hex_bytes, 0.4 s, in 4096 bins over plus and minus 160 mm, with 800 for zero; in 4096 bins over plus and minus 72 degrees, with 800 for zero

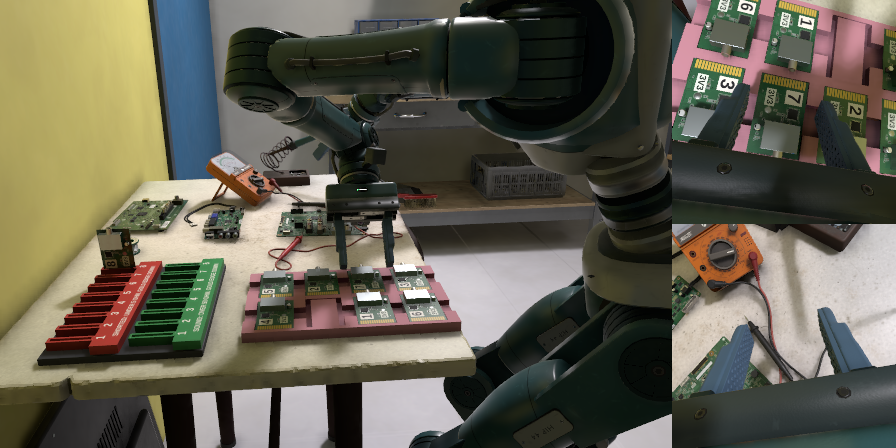R -21 275 1257, -56 72 41, 61 2 80, 58. L 39 346 817, 5 71 -70, -100 0 -7, 59. Base. Camera 1116, -1 33 94, 100 2 0

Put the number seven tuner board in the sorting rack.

8008008008008008007927D88008287FD8047FF771800800800
